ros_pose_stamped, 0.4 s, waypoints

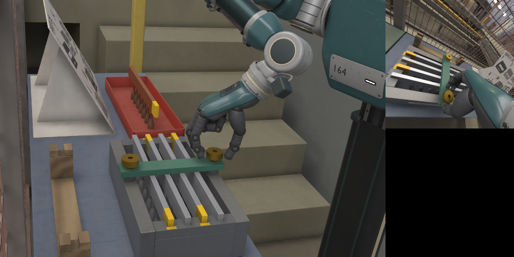R 423 -29 124, 0 0 -100, 78 -63 0, 37, tips 15 21 124, 24 73 125, 6 73 125, -10 40 66, -21 39 60. Base. Camera 968 573 549, -57 -70 -43, -80 59 10
pose: {position: {x: 0.4231, y: -0.0294, z: 0.1236}, orientation: {x: 0.903, y: 0.429, z: 0.002, w: 0.001}}
gripper: {position: 0.0367}
thumb: {thumb_x: 0.0151, thumb_y: 0.0210, thumb_z: 0.1243}
index: {index_x: 0.0239, index_y: 0.0727, index_z: 0.1250}
middle: {middle_x: 0.0059, middle_y: 0.0728, middle_z: 0.1250}
ring: {ring_x: -0.0099, ring_y: 0.0402, ring_z: 0.0657}
little: {little_x: -0.0215, little_y: 0.0394, little_z: 0.0597}
base: {forward: 0.0000, left: 0.0000, turn_left: 0.000}

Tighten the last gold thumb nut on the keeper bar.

pose: {position: {x: 0.4207, y: -0.0298, z: 0.1235}, orientation: {x: 0.605, y: 0.797, z: 0.000, w: 0.000}}
gripper: {position: 0.0373}
thumb: {thumb_x: 0.0153, thumb_y: 0.0208, thumb_z: 0.1242}
index: {index_x: 0.0239, index_y: 0.0726, index_z: 0.1250}
middle: {middle_x: 0.0059, middle_y: 0.0727, middle_z: 0.1254}
ring: {ring_x: -0.0099, ring_y: 0.0401, ring_z: 0.0657}
little: {little_x: -0.0211, little_y: 0.0395, little_z: 0.0591}
base: {forward: 0.0001, left: -0.0001, turn_left: 0.000}
